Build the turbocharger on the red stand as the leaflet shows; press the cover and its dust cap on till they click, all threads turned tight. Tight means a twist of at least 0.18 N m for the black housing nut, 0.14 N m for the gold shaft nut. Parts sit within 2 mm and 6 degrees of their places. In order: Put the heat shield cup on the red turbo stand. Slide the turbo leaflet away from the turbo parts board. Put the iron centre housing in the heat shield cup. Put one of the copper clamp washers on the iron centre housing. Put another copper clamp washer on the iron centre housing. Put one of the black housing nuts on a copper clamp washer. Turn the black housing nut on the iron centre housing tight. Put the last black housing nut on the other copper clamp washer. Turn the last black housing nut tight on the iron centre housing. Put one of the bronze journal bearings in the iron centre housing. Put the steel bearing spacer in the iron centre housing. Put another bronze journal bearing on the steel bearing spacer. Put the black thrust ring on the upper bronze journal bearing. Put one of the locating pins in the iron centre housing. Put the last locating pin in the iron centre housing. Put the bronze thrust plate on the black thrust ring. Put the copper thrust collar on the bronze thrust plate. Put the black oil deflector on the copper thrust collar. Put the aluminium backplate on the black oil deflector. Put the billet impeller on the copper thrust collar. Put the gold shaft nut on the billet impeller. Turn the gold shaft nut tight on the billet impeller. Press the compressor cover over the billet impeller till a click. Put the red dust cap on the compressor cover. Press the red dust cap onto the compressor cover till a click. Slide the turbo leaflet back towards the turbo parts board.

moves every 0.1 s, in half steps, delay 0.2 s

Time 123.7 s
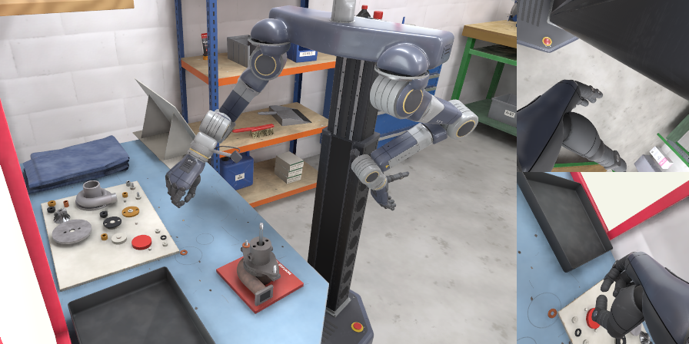C530 R455665492480598506451495413000t518535606i519555608m506543572r490540564l478539557e467650581 L622685551589514543523404482096t515512623i521394624m504394625r487393622l472396602e648619538

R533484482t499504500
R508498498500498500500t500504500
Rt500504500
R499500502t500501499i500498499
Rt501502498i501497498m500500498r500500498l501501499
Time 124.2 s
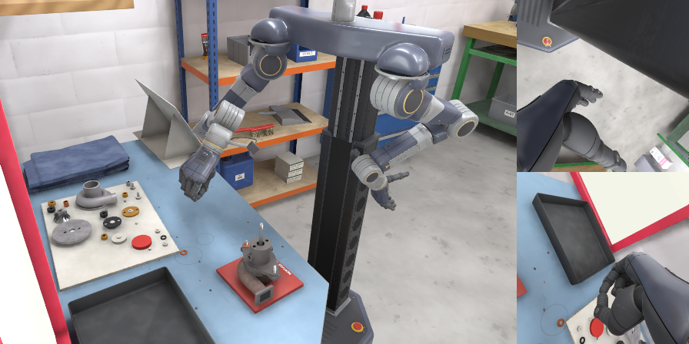C530 R463660487480598506454496411000t517540607i519552609m506543574r490540566l478539559e464647573 L622685551589514543523404482096t515512623i521394624m504394625r487393622l472396602e648619538

Rt501502498l501500498
R494524506500496500500t500499499i500500499m500500498r500500498l501500498
R486558515500490500500t499491501i498510500m499500500r500500501l501500500
R480580523500484500500t499484500i498519500m500500502r500500502l500500502e543522574
R477592524500482500500t499484501i497519500e540512579
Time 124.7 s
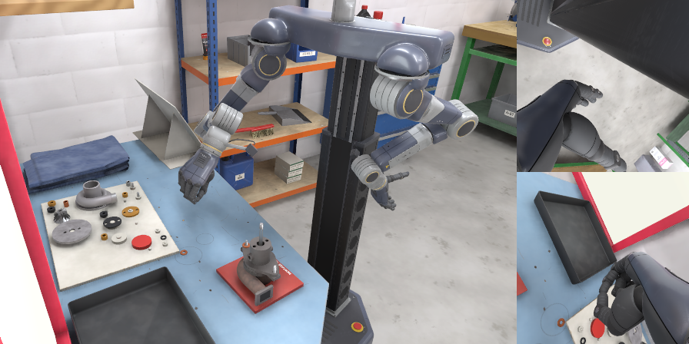C530 R461666488480598505457496410000t517538606i519553608m506543572r490540564l479539557e467650579 L622685550589514543523404482096t515512623i521394624m504394625r487393622l472396602e648619538

R474598524500482500500e532502572
R472598523498480499500t500495500i499505500e517492563
R475598523498480499500e502484552
R475598523500482500500
R476586521500484500500
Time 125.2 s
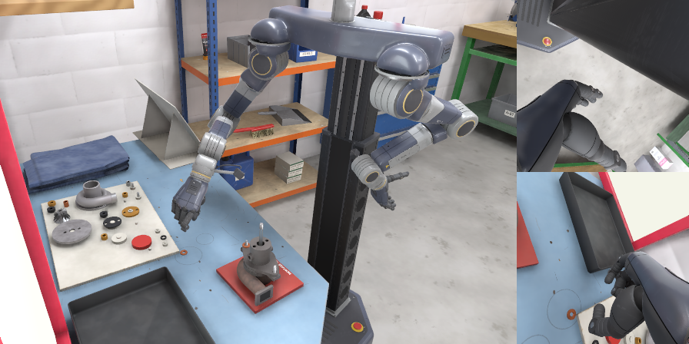C530 R454693495480598501475496403021t517522607i517572608m506543574r490540566l479539559e474649597 L622685551589514543523404482096t515512623i521394624m504394625r487393622l472396602e648619538

R481568517500486500500
R489540510
R495514504
hold
R503498499
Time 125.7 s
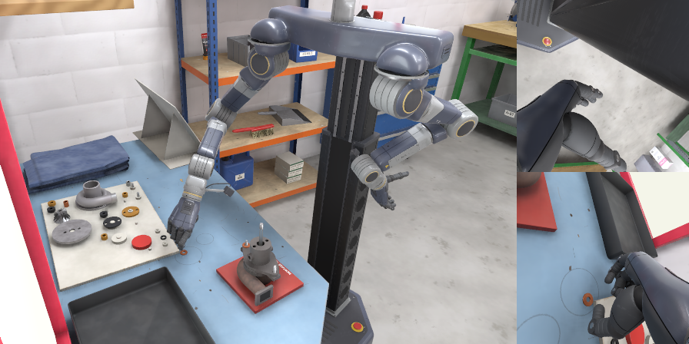C530 R450709498480598500484496401022t517521607i517573608m506543574r490540566l479539560e471646601 L622685551589514543523404482096t515512623i521394624m504394625r487393622l472396602e648619538

Rt500502500i500498500
R500510500t500502499i500498499
R496526500498498499500t500501500i500499500
R497532498
R496530500
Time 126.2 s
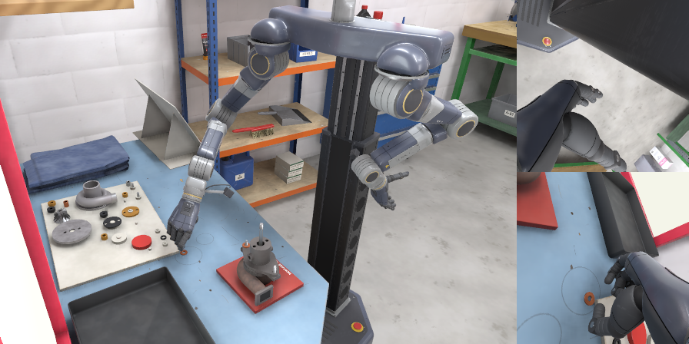C530 R450712498480598499485496401019t517523606i517571607m506543574r490540566l479539560e471646600 L622685551589514543523404482096t515512623i521394624m504394625r487393622l472396602e648619538

R497524501499500502500
R497518501
R500512500
R500506500
R500502500
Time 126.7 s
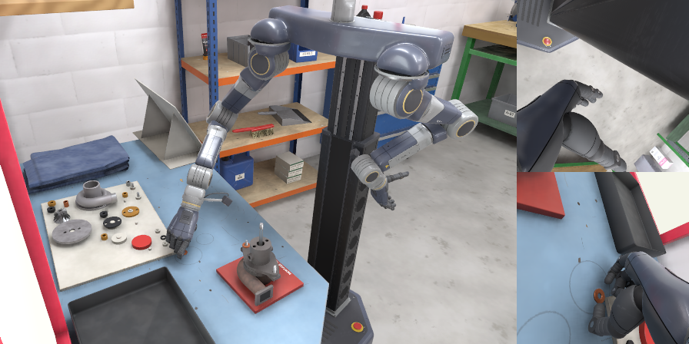C530 R449718498480598499485495401020t517523606i517571608m506543574r490540566l479539559e472648599 L622685551589514543523404482096t515512623i521394624m504394625r487393622l472396602e648619538

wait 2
Rt501504500i501495500
hold
Ri500495500
Rt500502500i500495500
Rt500502500i501495500
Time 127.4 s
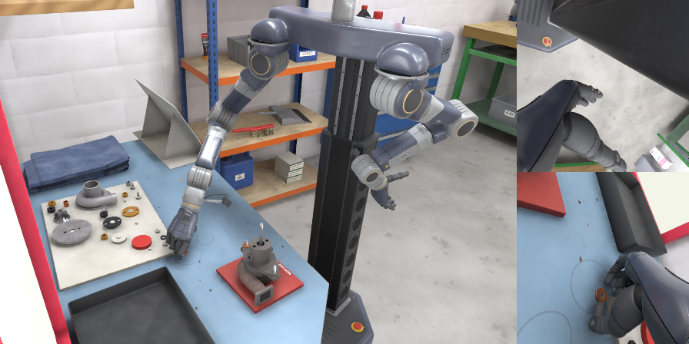C530 R448718498479598499485495401014t518526607i518567608m506543574r490540566l479539560e472648599 L622685551589514543523404482096t515512623i521394624m504394625r487393622l472396602e648619538

Rt500502500i501495500
Rt500503500i501495500
Rt500504500i500495500
Rt500504500i500495500
Rt500504500i500495500
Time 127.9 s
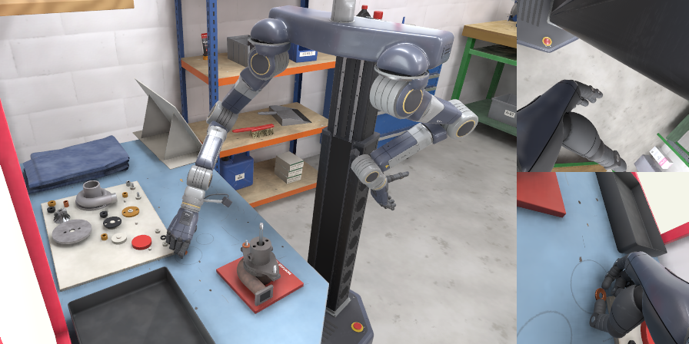C530 R448718498479598499485495401007t518529607i518560608m506543574r490540566l479539559e472648599 L622685551589514543523404482096t515512623i521394624m504394625r487393622l472396602e648619538

Rt500504500i500499500
Ri500501500
Rt500503500
Rt500503500
Rt500504500
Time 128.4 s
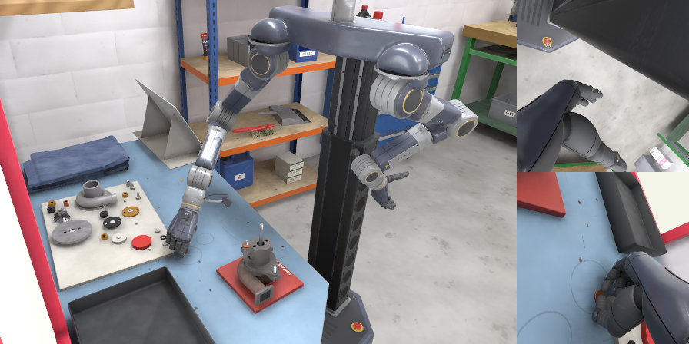C530 R448718498479598499485495401000t517536607i519557608m506543574r490540566l479539559e472648599 L622685551589514543523404482096t515512623i521394624m504394625r487393622l472396602e648619538

hold
Rt500504500
Rt500504500
Rt500504500
R500498500t500501499i500497499m500500499
R500494500t501502498i501494498m500500497r500500497l500500497
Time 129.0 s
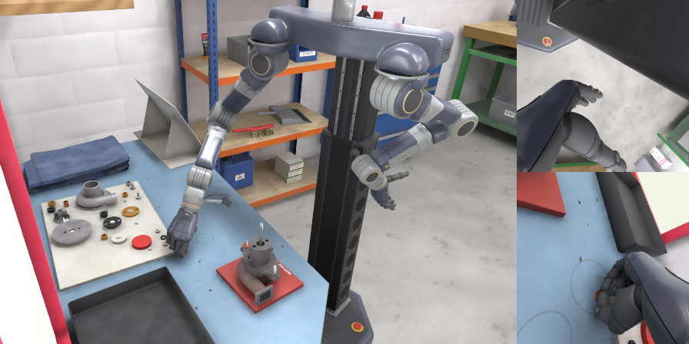C530 R448718498479598499485495401000t517542607i519557608m506543574r490540566l479539560e472648599 L622685551589514543523404482096t515512623i521394624m504394625r487393622l472396602e648619538

R500490500l501500497
R502488501m500500497r500500497
R502484501m500500497r500500497l501501497
R503472499m500500497r500500497
R506442497m500500497r500500497l500500498
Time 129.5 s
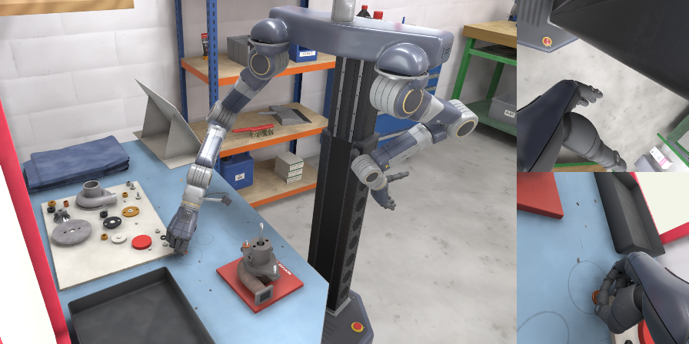C530 R449716498479598499485495401000t518542606i519554607m507543571r490540563l479539557e472647599 L622685551589514543523404482096t515512623i521394624m504394625r487393622l472396602e648619538

R514416492t500502499m500500497r500500497l500500498
R528406484t500501499i500499499m500501498r500501498l500501499
R535402479r500502500l500501500
R539402477m500500501
R539402477l500500501
